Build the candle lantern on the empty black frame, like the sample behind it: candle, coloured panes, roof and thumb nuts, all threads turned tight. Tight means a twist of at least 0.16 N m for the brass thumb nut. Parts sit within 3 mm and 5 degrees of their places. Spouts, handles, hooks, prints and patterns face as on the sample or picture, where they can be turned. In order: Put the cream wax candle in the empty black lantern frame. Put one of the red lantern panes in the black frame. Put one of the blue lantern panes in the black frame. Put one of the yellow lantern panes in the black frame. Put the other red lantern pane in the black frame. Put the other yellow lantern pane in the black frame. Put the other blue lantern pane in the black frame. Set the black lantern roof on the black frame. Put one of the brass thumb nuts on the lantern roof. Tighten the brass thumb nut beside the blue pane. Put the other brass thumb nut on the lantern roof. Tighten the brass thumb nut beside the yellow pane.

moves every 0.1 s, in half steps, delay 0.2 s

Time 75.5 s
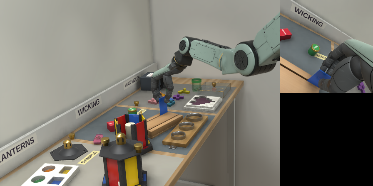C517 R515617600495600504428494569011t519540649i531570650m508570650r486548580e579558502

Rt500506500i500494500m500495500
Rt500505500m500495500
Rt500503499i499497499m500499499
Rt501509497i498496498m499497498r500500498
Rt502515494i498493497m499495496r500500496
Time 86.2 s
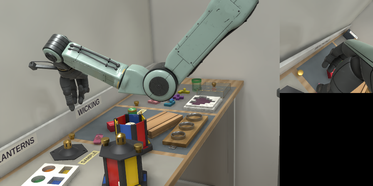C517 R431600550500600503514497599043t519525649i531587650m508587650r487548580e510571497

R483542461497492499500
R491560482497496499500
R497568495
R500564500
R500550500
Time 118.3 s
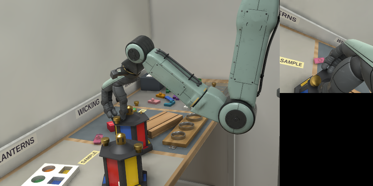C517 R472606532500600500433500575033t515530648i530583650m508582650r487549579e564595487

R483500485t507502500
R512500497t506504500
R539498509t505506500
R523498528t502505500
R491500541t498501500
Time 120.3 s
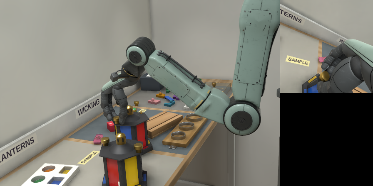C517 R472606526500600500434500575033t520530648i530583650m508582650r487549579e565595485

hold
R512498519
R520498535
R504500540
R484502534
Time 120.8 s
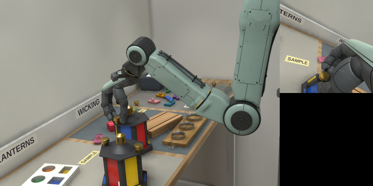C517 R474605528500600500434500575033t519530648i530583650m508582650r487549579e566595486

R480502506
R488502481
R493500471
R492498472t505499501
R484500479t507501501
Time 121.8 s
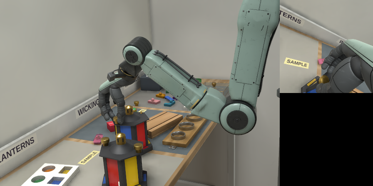C517 R473606528500600500433500575035t522528649i530583650m508582650r487549579e566595486

R478504518t497499500
R484502486t497499500
R492500472500500500500
R493500471t504500500
R486500478t507501500
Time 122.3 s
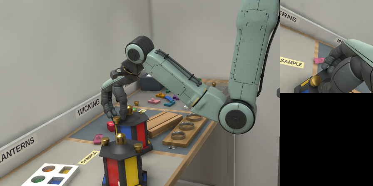C517 R472606532500600500433500575033t514530648i530583650m508582650r487549579e563595487

R483500485t508502500
R511498495t508505500
R539498509t506507500
R523500528t502506500
R490500540t498501500
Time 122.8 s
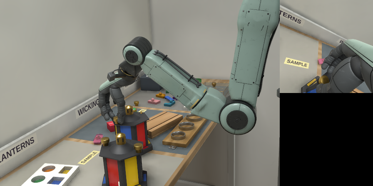C517 R473606528500600500433500575035t522528649i530583650m508582650r487549579e566595486

R480502517t497499500
R484502486t497499500
R492500472
R493500471t504500500
R486500478t507501500
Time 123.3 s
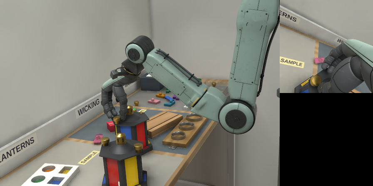C517 R472606532500600500433500575033t514530649i530583650m508582650r487549579e563595487

R483500485t508502500
R510500494t508505499
R535498504t506507499
R524500523
R497502537t498501500
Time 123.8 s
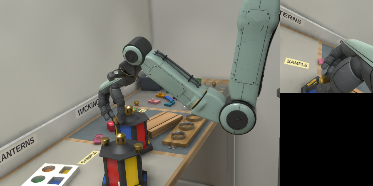C517 R472606528500600500433500575035t522528649i530583650m508582650r487549579e566595486

R484502520t497499500
R483502492t497499500
R489500479t499500500
R492500477t503501501
R488500481t505502501
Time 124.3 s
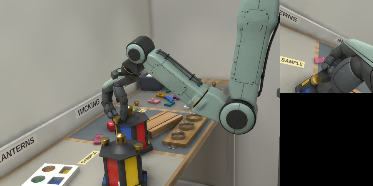C517 R472606531500600500433500575034t515529648i530583650m508582650r487549579e564595487

R486502485t506503500
R500502486t506505500
R515500486t506507499
R515500490t504506499
Rt499501500
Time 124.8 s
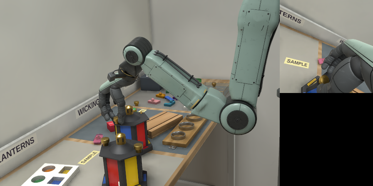C517 R471606527500600500433500575035t520528649i530583650m508582650r487549579e565595486

Rt498498500
hold
Rt499499500
hold
R502498503t499500500
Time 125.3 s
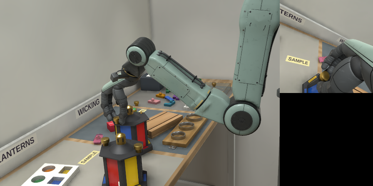C517 R472606526500600500433500575033t520530649i530583650m508582650r487549579e566595485

R512498516
R518498529
R504500536
R485502533
R480502510
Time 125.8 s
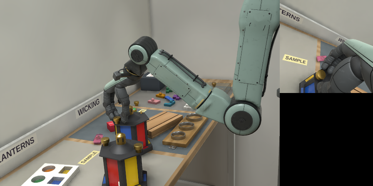C517 R475606530500600500434500575033t519530649i530583650m508582650r487549579e566595486

R487500482
R493500474
R492500477t505500500
R485500481t507502500
R483500485t507503500
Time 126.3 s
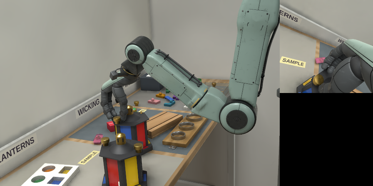C517 R472606530500600500433500575035t514528649i530583650m508582650r487549579e564595487

R499500487t507505500
R516500488t505507499
R518500491t502506499
Rt498501500
Rt497499500
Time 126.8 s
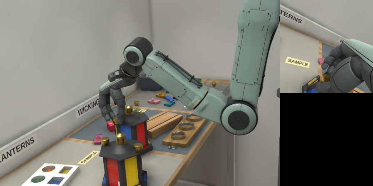C517 R472606526500600500433500575033t523531648i530583650m508582650r487549579e565595486

hold
hold
Rt499499500
R500500500500496500500t499501500i500497499m500499500
R500500500500476500500t500501500i500498500
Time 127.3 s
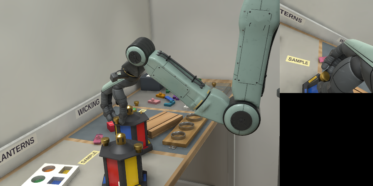C517 R472606526500600500433500575033t520530648i530583650m508582650r487549579e565595486

R500500500500454500500t501509499i500495499m500496499r500500498
R500500500500446500500t500501500i500499500m500498500r500500501
R501500502500444500500t500505499i500497499m500497499r500499500
R501498502500444500500t499497501i500501501m500501501r500500501
R500498500498446501500
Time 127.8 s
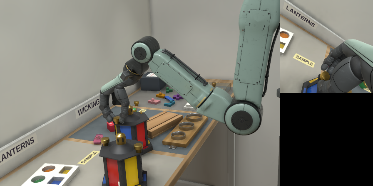C517 R472606526500600500412500548025t520534648i530579650m508579649r487549579e567595487

R500500500498446501500
R500500500500444500500t500501500i500498500m500498500
R500500500500444500500t500506500i500494500m500495500
R499500503500450500500i500493500m500495500
R501500502500470500500t500505500i500493500m500495500
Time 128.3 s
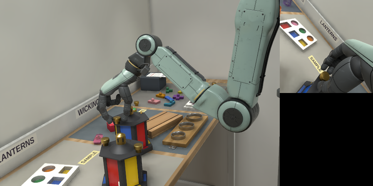C517 R473606526500600500400500495026t519533649i530579650m508579650r487549579e562594492

R500500500t500499500i500493500m500494500
R500500500499498498500i500498499m500494500
Rt501510498i499494498m500497499
Rt502525492i498489495m499492495r500500497
R503502501500504500500t504537485i497483493m499486492r500500496
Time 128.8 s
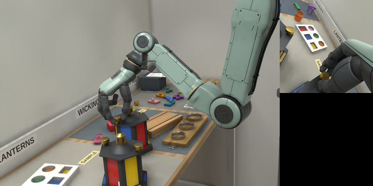C517 R472606526500600500403500476018t519534649i531572651m508572651r487549579e559594495

R500502500500514500500t503531488i497485494m499487493
R500504500500528500500t503527490i497486495m500489494r500500497
R500504500500542500500m500489495r500500497
R497504499500552500500t504530489i497484494m499487494r500500497
R498504501500556500500t504533486i497482493m499485493r500501497
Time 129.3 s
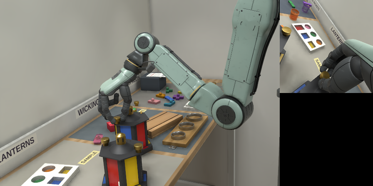C517 R473606526500600499400500491014t519538648i531572650m508572649r487549575e563595491

R500504500500556500500t505537484i497480492m499484492r500501497
R500504500502558499500r500501497
R498504501502558499500r500501497
R498504501500558500500
R498504501500558500500
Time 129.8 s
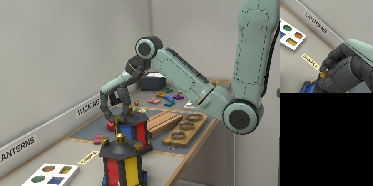C517 R473606526500600499410500543013t519539648i532571650m508572649r487550570e567595486

R498504501502556499500r500501499
R498504501502556499500
R498504501500558500500
R498504501499558498500
R498504501501556497500
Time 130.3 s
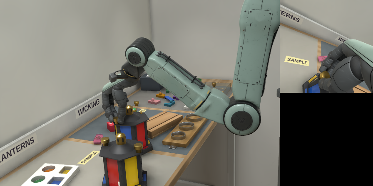C517 R473606526499600500446500584013t519539648i532571650m508572649r487551568e563595485

R498504501502554499500
R501504502500534500500
R501504502499512498500
Rt510536485m499482492
hold
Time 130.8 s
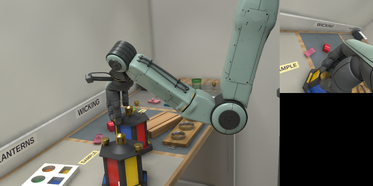C517 R472606525499600500484500599013t516539648i532570650m508573649r487551568e555594486

Rt508528490i496487495m499486494
R501502502t502510497i499495498m500495498
Rt499500500i501500500m500501500
Rt499500500i500501500
Rt500500499m500501500
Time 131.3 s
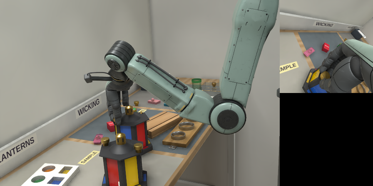C517 R472606526499600500485500599015t516538648i532570650m508573649r487551568e554594486

R503500501i499501500m500501500
R500498500500496500500t500498500i500502500m500503500
R500498500500474500500t501495500i500508499m500507500r500499503
R500498500500452500500t503495500i499509499m500505500r500498507
R503498501500442500500t503498500i499506500m500502500r500497508
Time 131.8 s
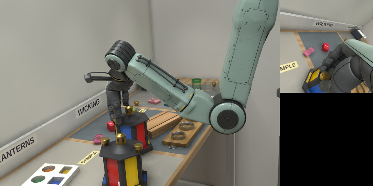C517 R472606526500600500481500598021t516535648i532573650m508577649r487551568e556594486

R503500501500442500500i499501500r500498507
R500500500501442502500i500499501r500499505
R498500501499442503500
R500500500498442501500r500500502
R500500500500442500500
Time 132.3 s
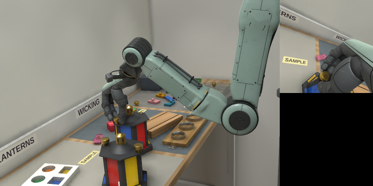C517 R473606526500600500432500574029t519532648i531580650m508580649r487548578e566595486

R500500500500442500500
R500500500498442501500i499497500m500499501
R501500502498442501500t501504501i499494500m500496501
R501500502500446500500i500494500m500495500
R500500500500468500500t501504500i500494499m500494499
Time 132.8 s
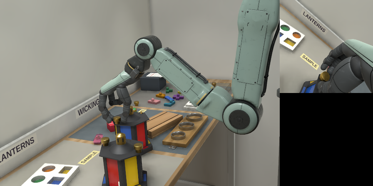C517 R472606526500600500403500525027t519532648i531578650m508580650r487548579e566595488

R500500500t500506500i500494500m500494500
Rt500501500i500499500m500495500
R500500500500500500500t501507498i499497499m500498499
Rt502522493i498490496m499492495r500501497
R501500502500502500500t503528490i498487495m499489494r500500496
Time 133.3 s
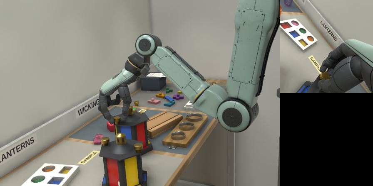C517 R472606526500600500400500506018t519535649i531572651m508573651r487548579e564595490

R500502500500516500500t503526491
R500504500500532500500t502527491i498486495m500488495r500500497
R500504500500546500500t503530489i497485495m499487495r500500497
R500504500500558500500t505533487i497483494m499485494r500500497
R500504500500564500500t508536485i496483493m499483492r500501497
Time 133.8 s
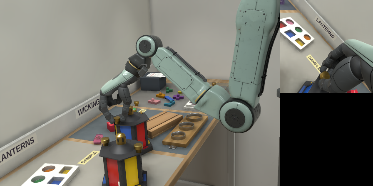C517 R473606526500600500402500522014t518538648i532571650m508572649r487548575e566595488

R499504503500564500500r500501497
R499504503502564499500t511536485m499482491r500501497
R501504502502564499500r500501497
R501504502499566498500
R502504503499566498500
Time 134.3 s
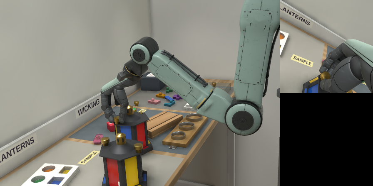C517 R472606525499600500431500573013t514539648i531569649m508573650r487549570e565595485

R502504503501564497500t515536485r500502499
R504502502501562497500
R504502502500540500500t519536485m499480491
hold
R506502501499504498500
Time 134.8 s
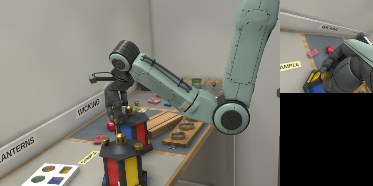C517 R472606525499600500482500598011t510540647i531568649m508574650r487552567e555594485

Rt522536485m498480490
Rt517527491i497489496m498484493
Rt506510498i499496499m500495498
Rt499500500i500501500m501501500
Rt500499500
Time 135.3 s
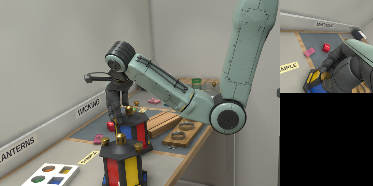C517 R472606525499600500484500599012t510540647i531568649m508573650r487552567e555594486

Rm500501500
Rt501500499i499499499m500501500
Rt500498499i499501499m500503500
Rt503493500i500507500m500506500r500498503
Rt507493501i499509500m500505500r500497507
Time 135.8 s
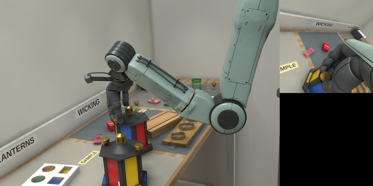C517 R472606526499600500485500599018t510537647i532572649m509576650r487552567e555594486

Rt507497501i499508500r500497508
Rt506500501i499503501r500499507
Ri500500501m499502501r500500505
Rt502501501
Rr500500502
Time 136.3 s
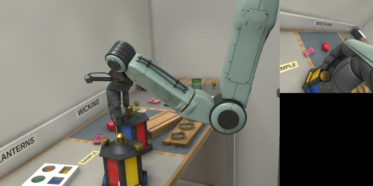C517 R473606526499600500485500599029t518532648i531581650m508579649r487549578e555594486

hold
R501500502m500502501
R501494502
R500486504m500503501
R500476514m500501500
R500472531500498500500t500499500i500501500
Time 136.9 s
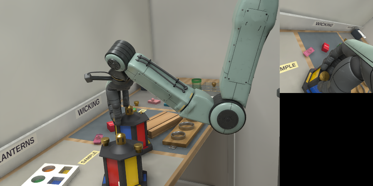C517 R473605526499600500485500599029t519532649i531580650m508581650r487549579e554593486

R501480558t500496500i500504500m500502500
R501490584500496500500m500502500
R501496599500496500500
R501498606502496499500
R502500608503496501500t501500500
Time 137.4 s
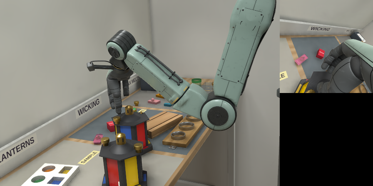C517 R473600544500600499482501598036t519528649i531584650m508583650r487549579e549592492

R502500605501496502500
R502500605501496502500
R502500608503496501500
R502502608503496501500
R501500606503496501500
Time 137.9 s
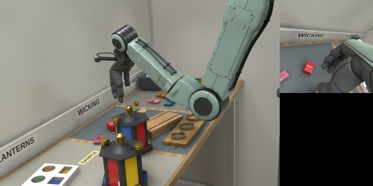C517 R473600574500600499478501598036t520528649i531584650m508584650r487549579e544588504

R505500606503496501500
R510500605503494501500
R514500605
R519500604501496502500
R521500605501496502500
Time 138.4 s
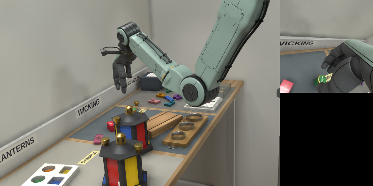C517 R475601603500600499474501596036t520528649i531584650m508584650r487549579e540582520

R523500604503496501500
R522500602503496501500
R522500602503496501500
R522500602501496502500
R521504598501496502500
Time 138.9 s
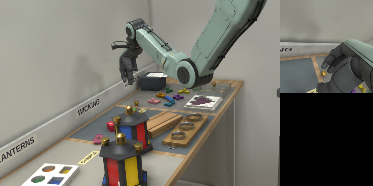C517 R481601632500600499469501595036t520528649i531584650m508584650r487549579e540572538

R519518583503496501500
R513536562
R505560535503498501500
R500578512
R497584499
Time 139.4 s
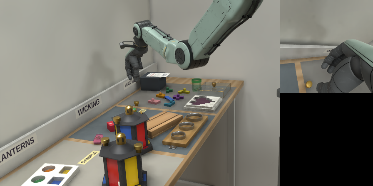C517 R486608652500600499466501594036t520528649i531584650m508584650r487549579e540561550

R498580497
R498562497
R498540497
R498518497
R499506498
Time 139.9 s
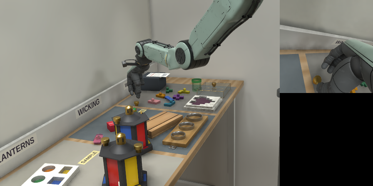C517 R486627652500600499466501594036t520528649i531584650m508584650r487549579e540562550

hold
hold
R500504500
R500510500
R500516500
R500522500
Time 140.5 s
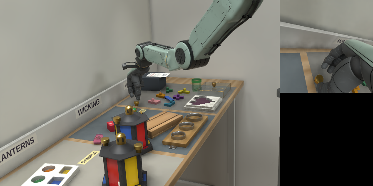C517 R486628652500600500466500594036t520528649i531584650m508584650r487549579e540562550

R500526500
R500526500t500503500i500498500m500498500
R500520500t500504499m500498499
R500512500t500509498i500496499m500496498r500500498
Rt500502500i500499500m500499500r500499500
